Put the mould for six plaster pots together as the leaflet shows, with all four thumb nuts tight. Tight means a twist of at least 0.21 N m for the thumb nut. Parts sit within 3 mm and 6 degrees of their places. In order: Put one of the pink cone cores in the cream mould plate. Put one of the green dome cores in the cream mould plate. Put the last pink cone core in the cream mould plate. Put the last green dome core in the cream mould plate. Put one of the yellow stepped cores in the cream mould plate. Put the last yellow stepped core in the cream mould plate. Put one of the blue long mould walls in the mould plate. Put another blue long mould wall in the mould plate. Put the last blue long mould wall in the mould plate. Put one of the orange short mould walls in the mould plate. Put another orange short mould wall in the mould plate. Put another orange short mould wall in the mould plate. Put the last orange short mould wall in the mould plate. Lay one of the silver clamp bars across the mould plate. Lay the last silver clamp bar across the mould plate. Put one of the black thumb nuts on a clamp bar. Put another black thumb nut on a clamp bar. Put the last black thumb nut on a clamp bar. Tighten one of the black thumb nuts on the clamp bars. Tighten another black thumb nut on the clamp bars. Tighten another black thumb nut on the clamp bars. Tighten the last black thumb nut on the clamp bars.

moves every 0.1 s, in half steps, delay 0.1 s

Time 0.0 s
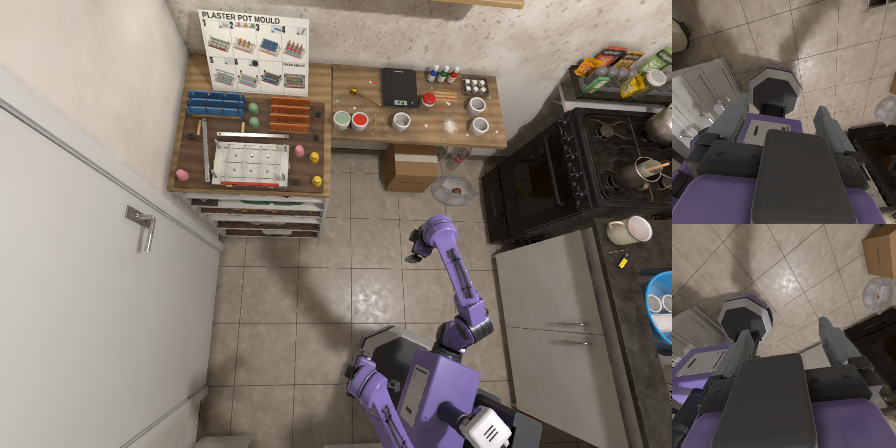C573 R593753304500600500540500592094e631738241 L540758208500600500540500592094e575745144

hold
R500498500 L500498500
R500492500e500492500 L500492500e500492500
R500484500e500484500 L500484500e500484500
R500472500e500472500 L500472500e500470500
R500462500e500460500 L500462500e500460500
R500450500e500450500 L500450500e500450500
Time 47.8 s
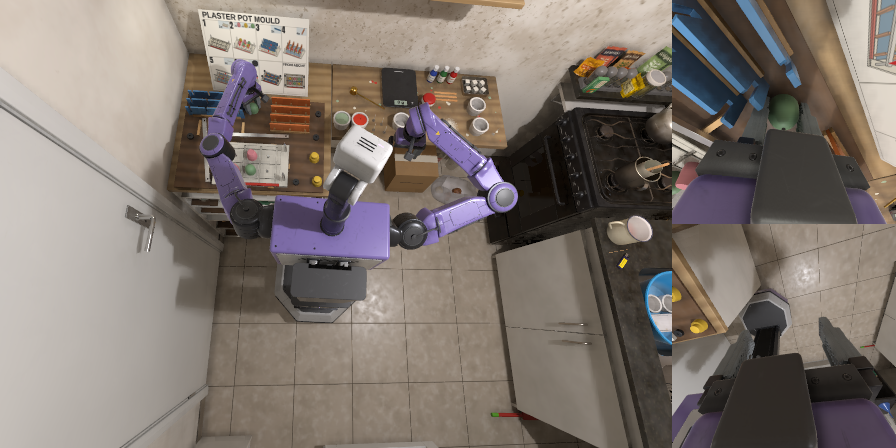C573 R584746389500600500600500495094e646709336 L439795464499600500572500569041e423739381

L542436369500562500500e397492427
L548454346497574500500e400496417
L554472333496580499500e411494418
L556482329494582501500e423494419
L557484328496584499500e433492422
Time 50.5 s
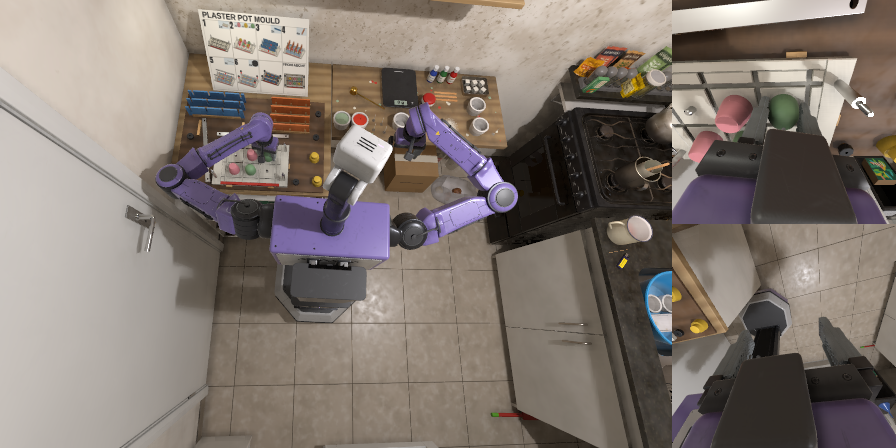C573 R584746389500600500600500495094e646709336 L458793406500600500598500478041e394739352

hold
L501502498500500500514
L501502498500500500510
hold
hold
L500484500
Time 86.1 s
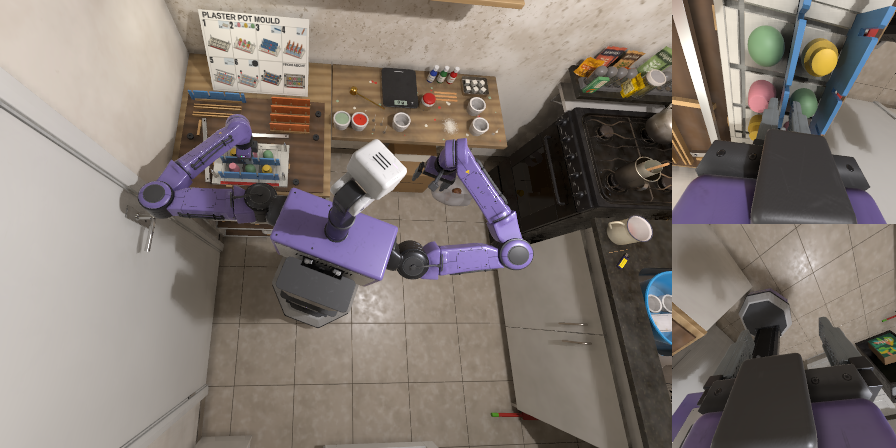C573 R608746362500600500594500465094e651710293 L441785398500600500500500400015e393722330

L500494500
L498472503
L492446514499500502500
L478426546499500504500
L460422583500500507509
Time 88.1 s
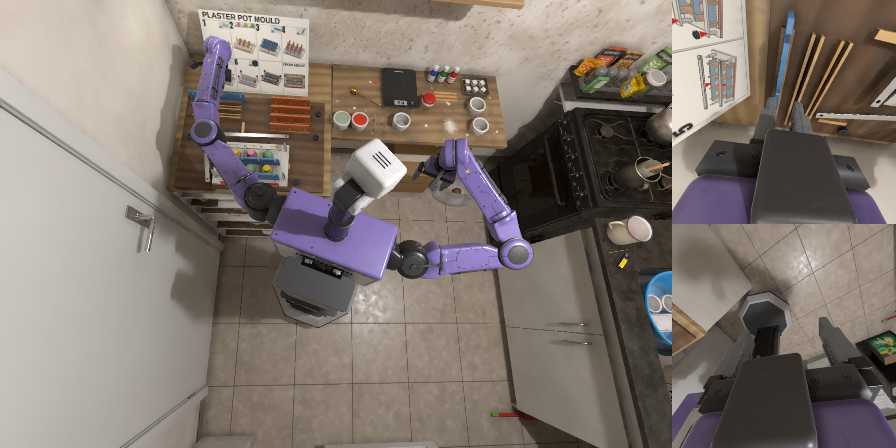C573 R608746362500600500594500465094e651710293 L406780473477597499500499400024e421730389

hold
hold
hold
L503512502502500501500
L504524501
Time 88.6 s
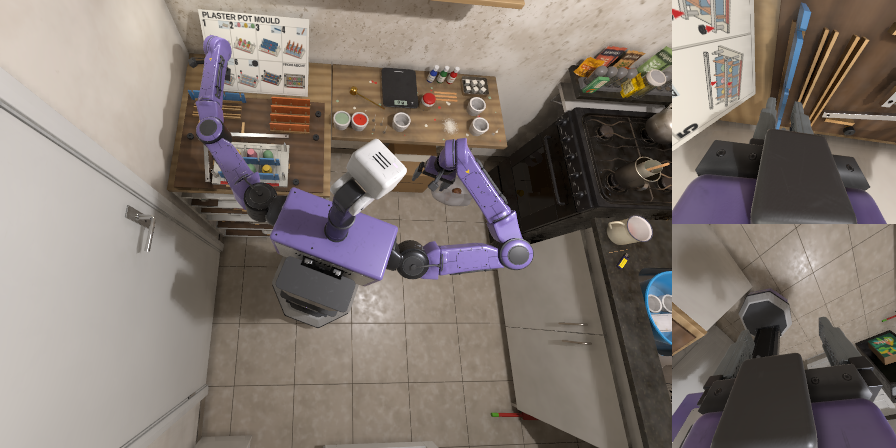C573 R608746362500600500594500465094e651710293 L404781475475597500500500400024e423730391

L506534499
L503536500
L501526498
L500516500
hold
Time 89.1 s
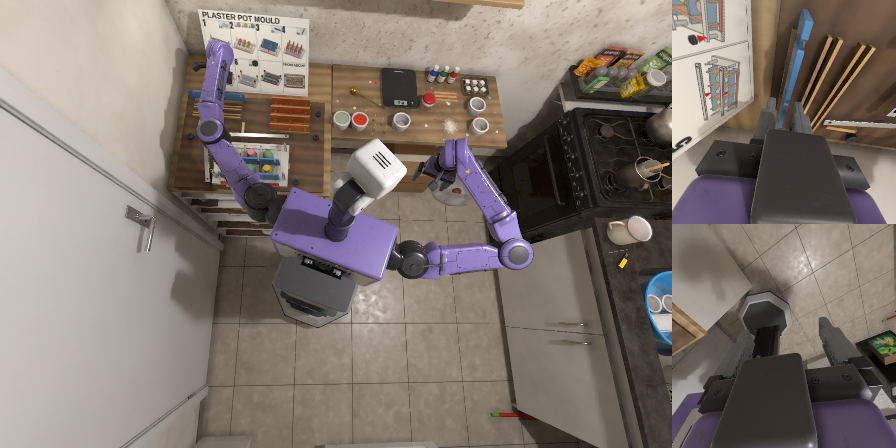C573 R608746362500600500594500465094e651710293 L405786475475597500500500400024e423732391

hold
hold
L500500500500500500476
hold
hold
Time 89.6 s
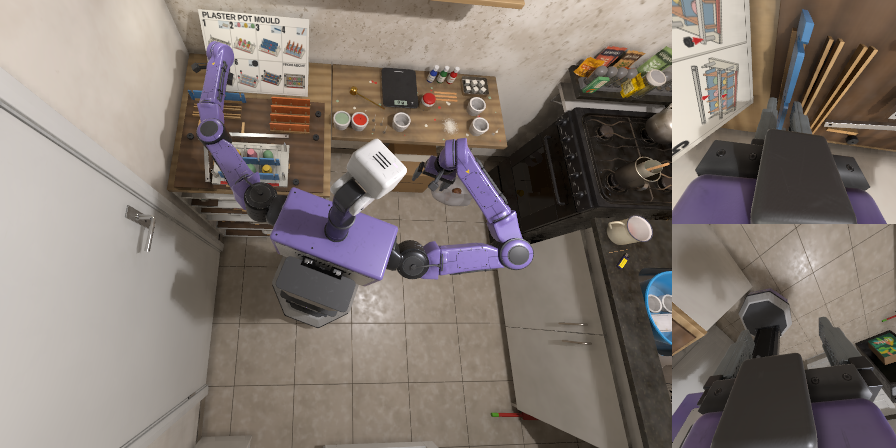C573 R608746362500600500594500465094e651710293 L405787475475597500500500400006e423732391

hold
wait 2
L501472498
L504444495
L515404476
L531382453
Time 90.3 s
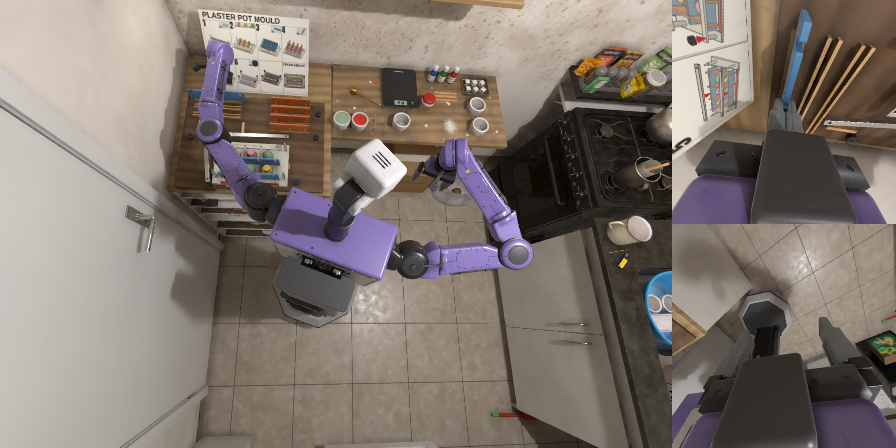C573 R608746362500600500594500465094e651710293 L405784475475597500499500400005e422731391

L553390420
L570414390e417482420
L584444368e421492413
L594466355
L598480351
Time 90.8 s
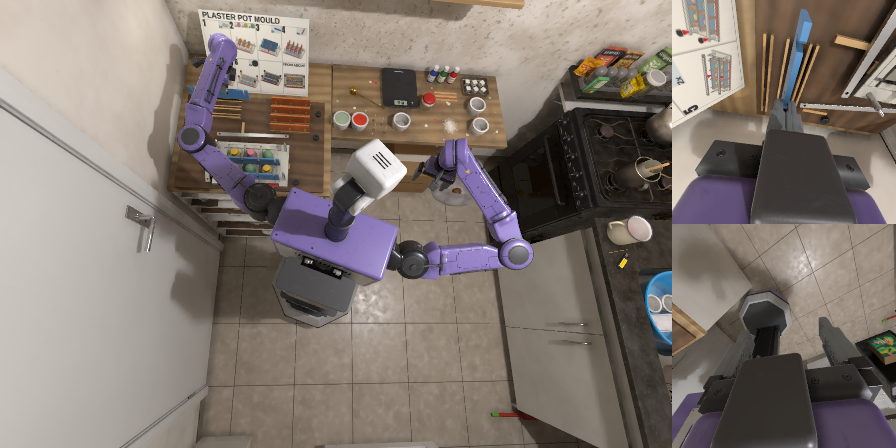C573 R608746362500600500594500465094e651710293 L414766461475597502499502400005e410726379

L600484348
L600488348
L600492348
L598508351
L592530361
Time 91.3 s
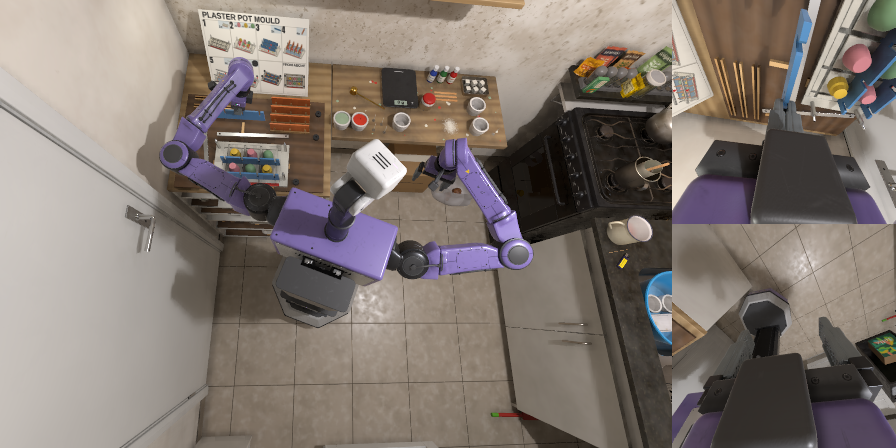C573 R608746362500600500594500465094e651710293 L433763434475597502499502400005e400725365

L571570393
L546602429
L522604464
L509586484
L504552495501502498500
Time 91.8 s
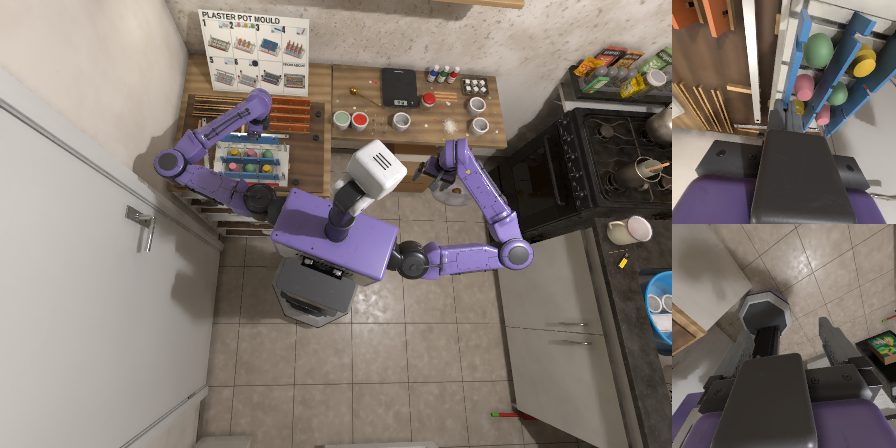C573 R608746362500600500594500465094e651710293 L445775415474597500500500400005e397726359

L502528497
hold
hold
hold
hold
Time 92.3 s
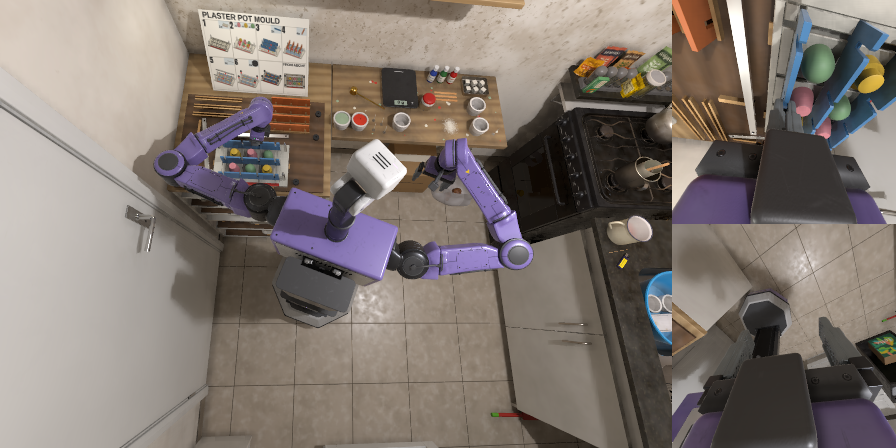C573 R608746362500600500594500465094e651710293 L446781415475597501499501400005e397727358

hold
L500502500
L500514500
L500526500
L500526500
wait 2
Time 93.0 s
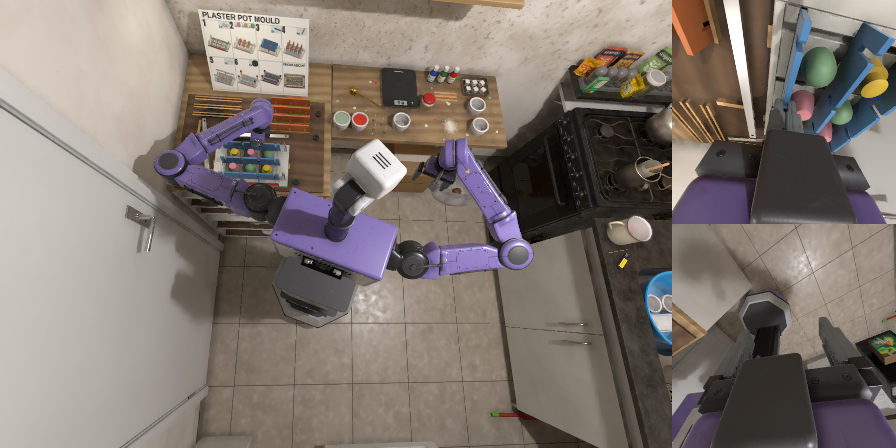C573 R608746362500600500594500465094e651710293 L446784415474597501499501400005e397727358

hold
hold
hold
L500502500500500503515
L498502499500500503510
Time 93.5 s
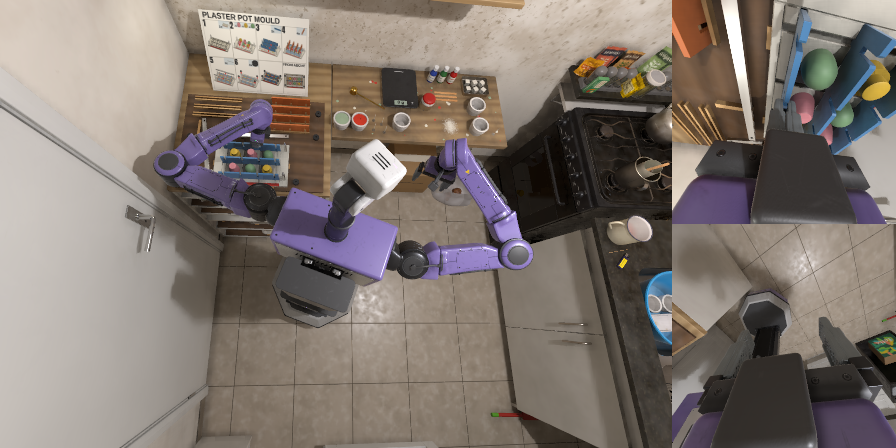C573 R608746362500600500594500465094e651710293 L446785415476597501499501400005e397727358

hold
L500500500499500502500
L500496500
L504472505
L512446514500500497500
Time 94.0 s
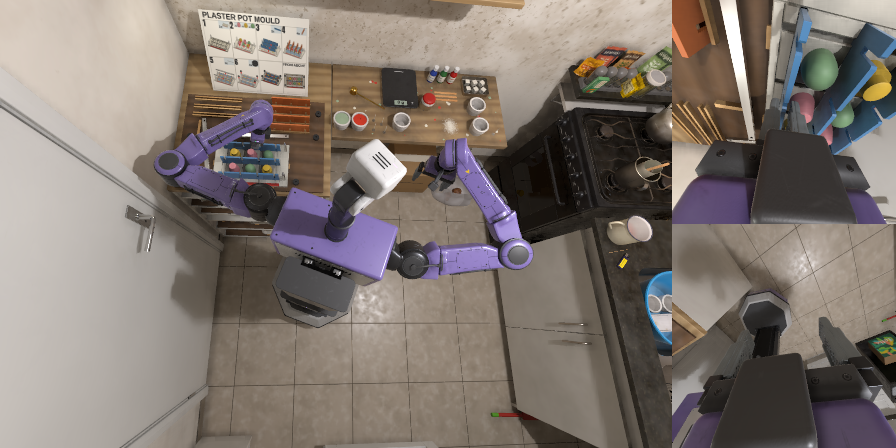C573 R608746362500600500594500465094e651710293 L445785415475597501499500400015e397727358

L536428545500500490500
L561428579499500484509
L587452611498500479500
Re500500500 L604482631499500474500e572506617
L614508641500500473500
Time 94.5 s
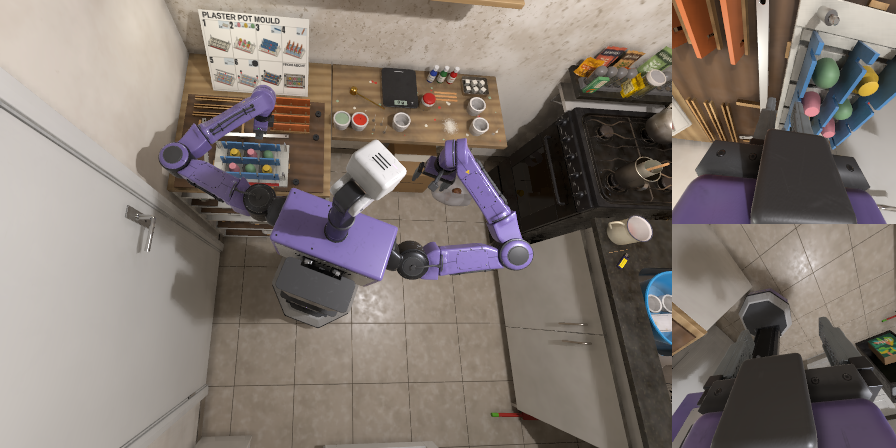C573 R608746362500600500594500465094e651710293 L452775423481598500499500400024e401726367

L612526640502500471500
L600538620501500476500
L576544595503500480500
L550536560
L526524532
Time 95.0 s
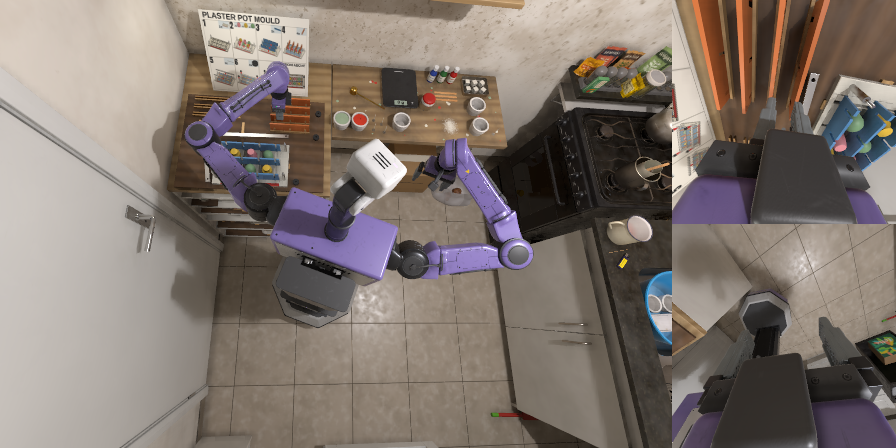C573 R608746362500600500594500465094e651710293 L471778447496600499499499400024e417729386

hold
hold
hold
hold
L500514500
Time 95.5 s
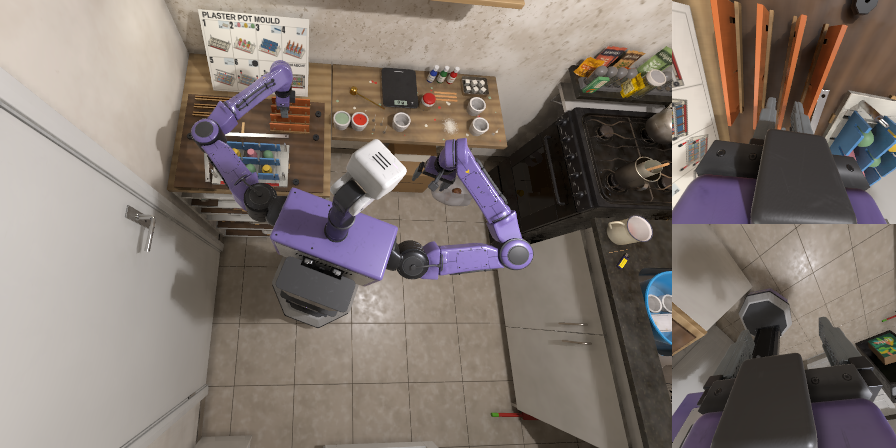C573 R608746362500600500594500465094e651710293 L474781451500600500499500400024e419730388

L498526499
L497536498e498518496
L498536499
L498526499
L500516500
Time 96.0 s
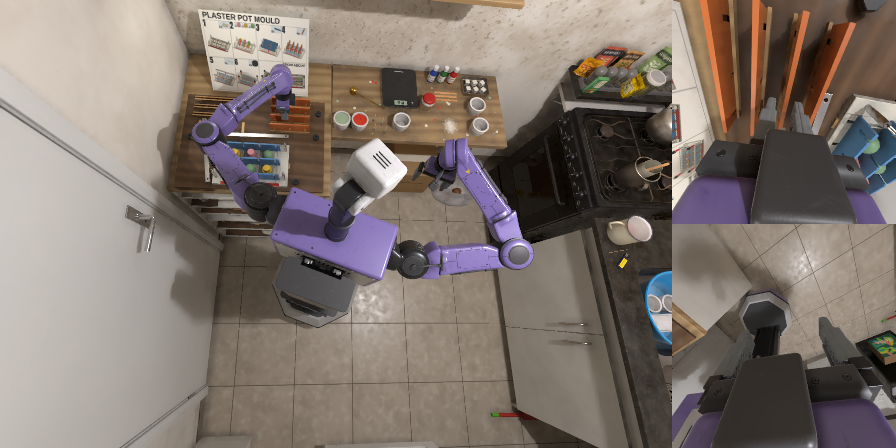C573 R608746362500600500594500465094e651709293 L474786451500600500499500400024e419732388

hold
hold
hold
L500500500500498500476
hold
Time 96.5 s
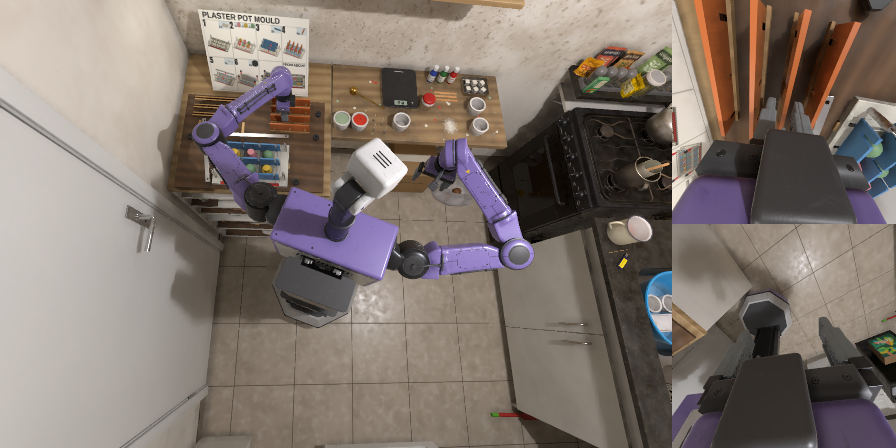C573 R608746362500600500594500465094e651709293 L474787451500600500499500400021e419732388

hold
L500500500500500500500
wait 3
L500472500
L498438499500502500500
L494392488500510500500
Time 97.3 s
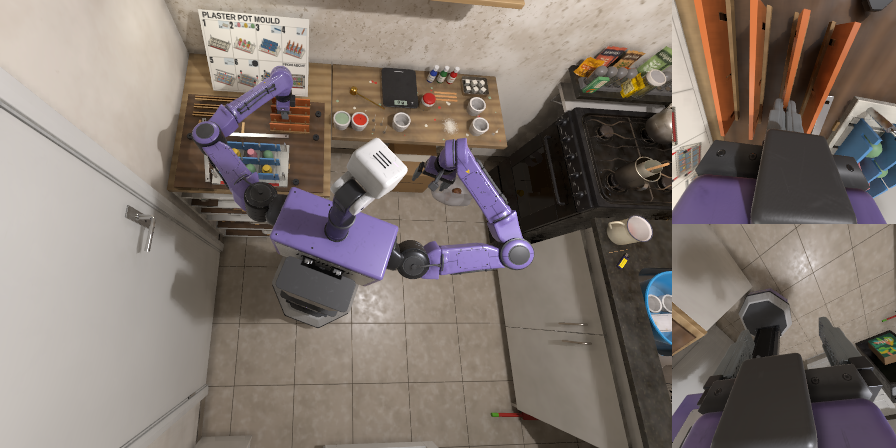C573 R608746362500600500594500465094e651709293 L474787451500600500500500400005e419732388

L486364472500526500500
L471374443500554500500e463468467
L457404415500580500500
L445448393500600500500
L438478383499610502500
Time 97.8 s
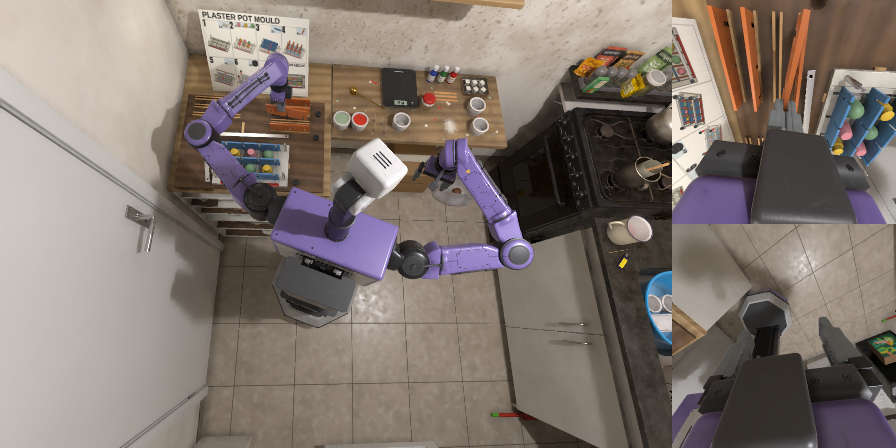C573 R608746362500600500594500465094e651710293 L471767445500600501479501402005e415726384

L437498377497614500500
L438506376497616500500
L438510376497616500500
L438510376499616502500
L440512377499614502500e451492365
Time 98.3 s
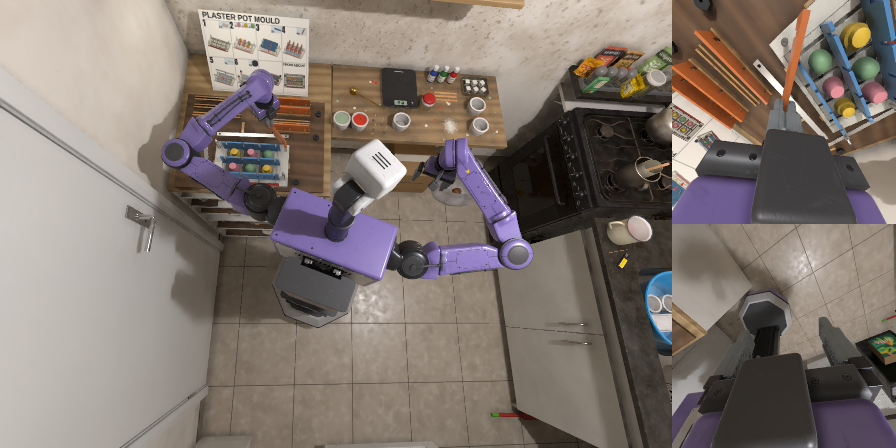C573 R608746362500600500594500465094e651710293 L460764424500600501420501440005e401726366

L446514386499606502500
L459524414497580500500
L474532445497550500500
L488530473
hold
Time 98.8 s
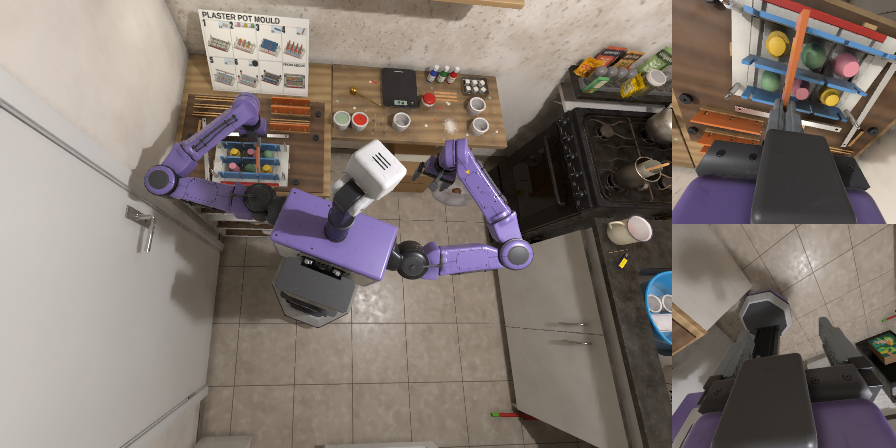C573 R608746362500600500594500465094e651710293 L451767405500600501400500496005e393725344

hold
hold
hold
hold
hold
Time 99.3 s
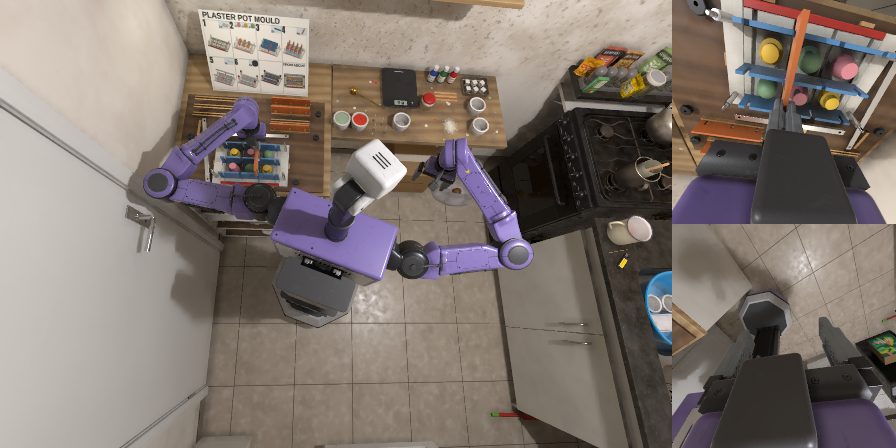C573 R608746362500600500594500465094e651710293 L450770403500600500400500500005e393725342

L498502499
L498512499
L498524499
L500540500
L500552500
L500560500
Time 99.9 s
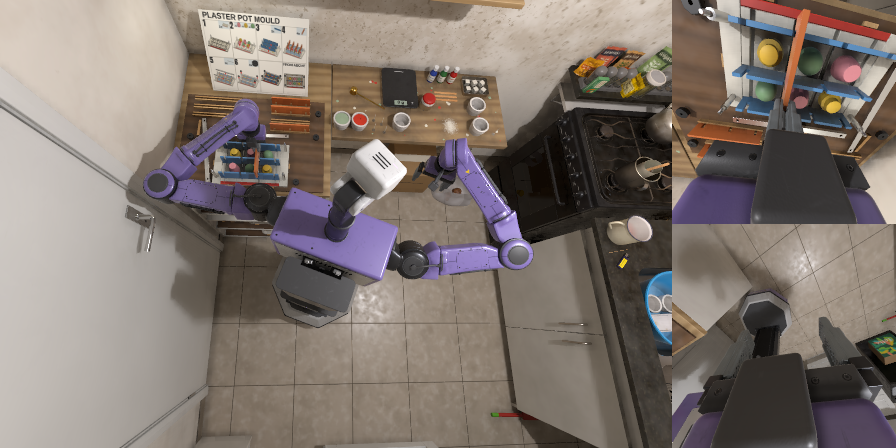C573 R608746362500600500594500465094e651710293 L450774403500600500400500500005e393725342

L500560500
L500554500
L500546500
L501530498
hold
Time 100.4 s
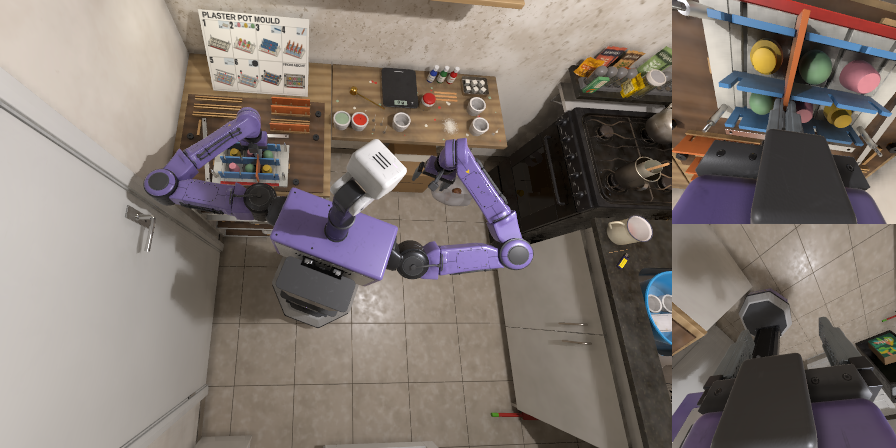C573 R608746362500600500594500465094e651710293 L450784403500600500400500500005e393726342

hold
hold
L500502500
hold
L500502500500500500514
L500502500500500500510
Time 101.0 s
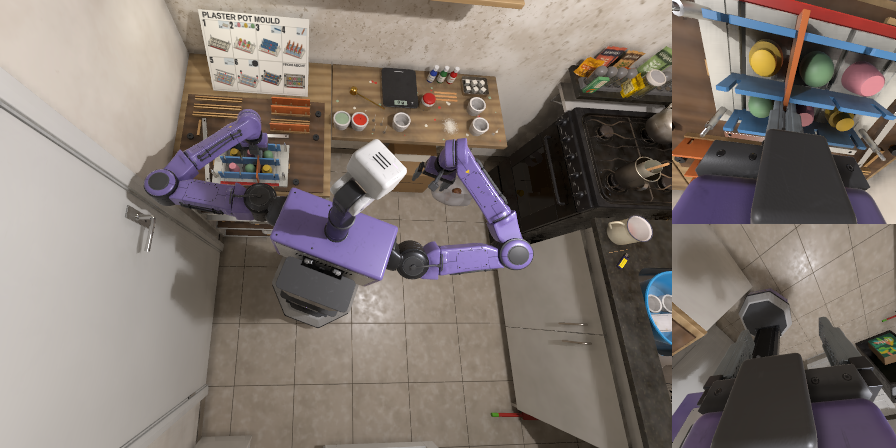C573 R608746362500600500594500465094e651710293 L450785403500600500400500501005e393726341

hold
hold
L499496502
L501472506500498500500
L505446514500490500500
L519426544500466500500
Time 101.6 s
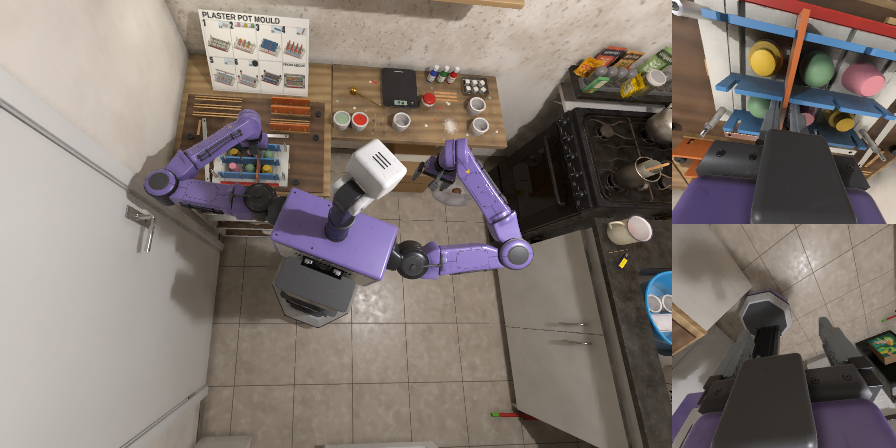C573 R608746362500600500594500465094e651710293 L450785403500600500400500500015e393726341

L534424578500440500509
L547446611498416499500
L555476629498402499500
L560502640500394500500
L562514644500390500500
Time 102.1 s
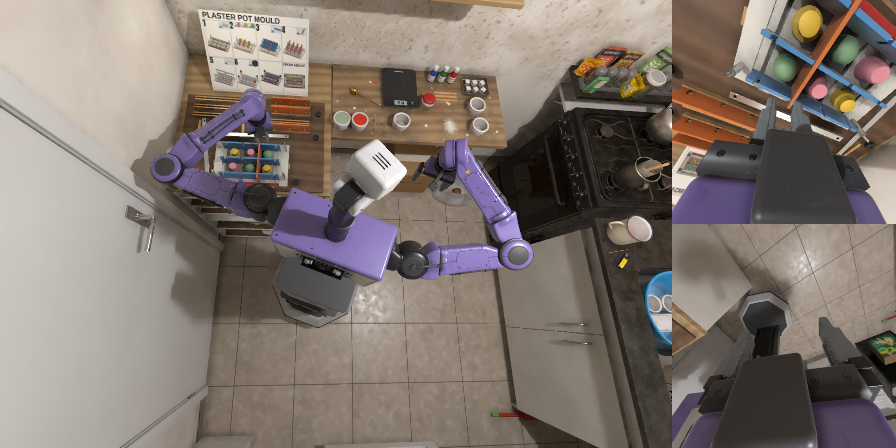C573 R608746362500600500594500465094e651710293 L455773417500600500406500465024e397726357

L562520644502388501500
Re500500500 L562522644502388501500e588512619
L562524644502388501500
L561526641502392501500
L553528625502404501500
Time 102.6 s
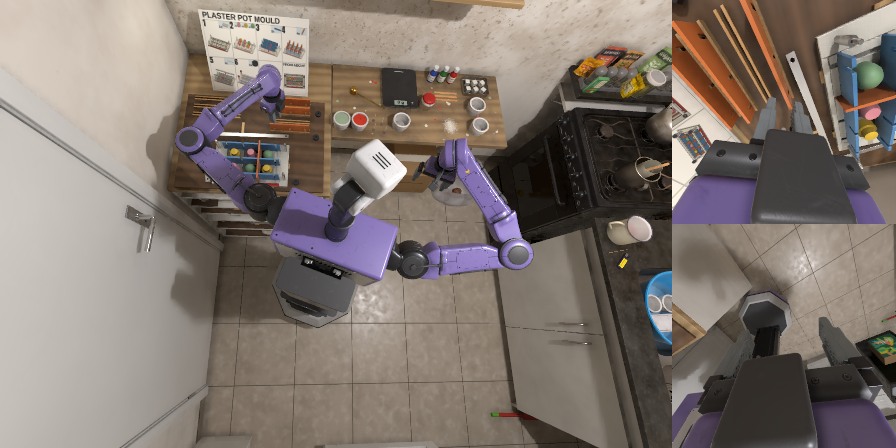C573 R608746362500600500594500465094e651710293 L467776444500600499452499413024e411727381

L544526601503422500500
L528520566504448501500
hold
hold
hold
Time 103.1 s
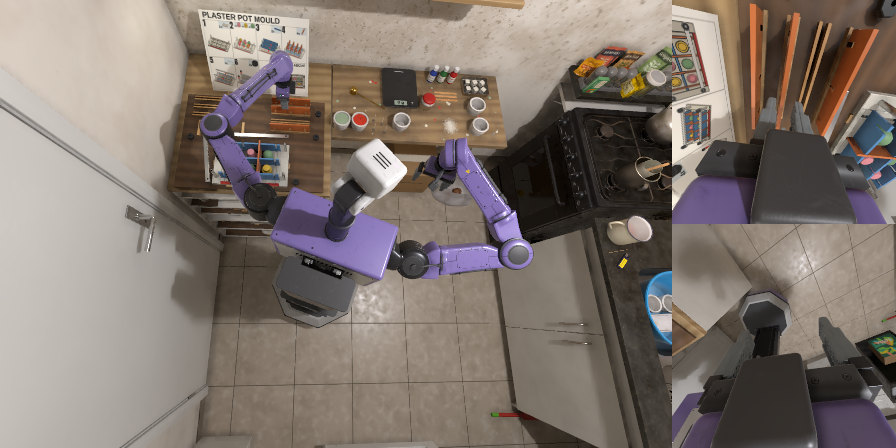C573 R608746362500600500594500465094e651710293 L475781462500600499497499400024e426728393

hold
L499500502500500500500
hold
hold
L500500500
